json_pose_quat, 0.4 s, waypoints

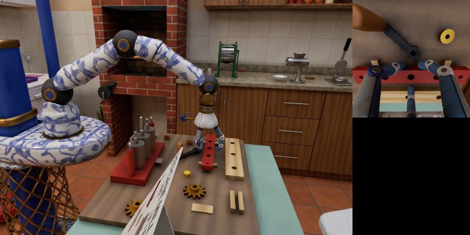R 636 74 56, 0 0 -100, 49 87 0, 55, tips 0 -25 147, 22 12 147, -48 27 147. Base. Camera 688 -783 496, -18 92 -35, 98 20 1
{"arm": {"position": [0.636, 0.074, 0.056], "rotation": [0.001, -0.252, -0.968, -0.001], "gripper": 0.055, "thumb": [0.000, -0.025, 0.147], "index": [0.022, 0.012, 0.147], "middle": [-0.048, 0.027, 0.147]}, "base": [0.000, 0.000, 0.000]}

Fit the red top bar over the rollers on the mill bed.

{"arm": {"position": [0.636, 0.074, 0.042], "rotation": [0.000, -0.252, -0.968, -0.001], "gripper": 0.039, "thumb": [0.000, -0.017, 0.147], "index": [0.014, 0.008, 0.147], "middle": [-0.042, 0.024, 0.147]}}
